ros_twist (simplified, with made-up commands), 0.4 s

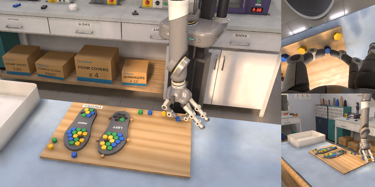R 411 164 33, 0 10 -99, 0 99 10, 12, tips 0 -21 158, 30 124 157, 0 15 161, -30 125 157. Base. Camera 1385 535 862, -71 -42 -56, -52 86 1

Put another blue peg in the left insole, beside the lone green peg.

twist: {linear: {x: 0.002, y: 0.000, z: 0.028}, angular: {x: 0.00, y: 0.00, z: 0.00}}
gripper: {position: 0.000}
thumb: {thumb_x: 0.000, thumb_y: 0.006, thumb_z: -0.001}
index: {index_x: 0.000, index_y: -0.016, index_z: 0.013}
middle: {middle_x: 0.000, middle_y: -0.006, middle_z: 0.000}
ring: {ring_x: 0.000, ring_y: -0.022, ring_z: 0.017}
cmd_vel: {linear: {x: 0.000, y: 0.000}, angular: {z: 0.000}}
